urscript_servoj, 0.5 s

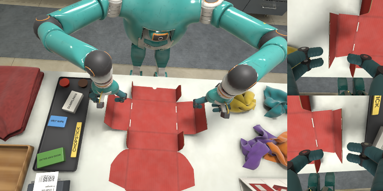R joints 115 67 -61 93 -81 103 -34, 548 -203 148, 2 1 -100, -3 -100 -1, 41, tips 0 -30 129, 12 29 131, -12 29 131. L joints 121 65 -70 89 -79 100 -39, 561 191 147, 0 0 -100, -3 -100 0, 43, tips 0 31 130, 12 -29 130, -12 -29 130. Torso joints 351. Base. Camera 807 -104 742, -44 6 -90, -2 100 7
servoj([2.0154, 1.1713, -1.0728, 1.6258, -1.4193, 1.8049, -0.5916]) # right
rq_move(171) # right
set_thumb([0.000, -0.030, 0.129]) # right
set_index([0.012, 0.029, 0.131]) # right
set_middle([-0.012, 0.029, 0.131]) # right
servoj([2.1166, 1.1342, -1.2223, 1.5447, -1.3715, 1.7502, -0.6822]) # left
rq_move(169) # left
set_thumb([0.000, 0.031, 0.130]) # left
set_index([0.012, -0.029, 0.130]) # left
set_middle([-0.012, -0.029, 0.130]) # left
set_torso([0.351])
set_base([0.000, 0.000, 0.0000])

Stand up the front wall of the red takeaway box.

rq_move(172) # right
rq_move(0) # left
set_thumb([0.000, 0.071, 0.146]) # left
set_index([0.012, -0.074, 0.147]) # left
set_middle([-0.012, -0.073, 0.147]) # left
set_base([0.000, 0.000, 0.0001])
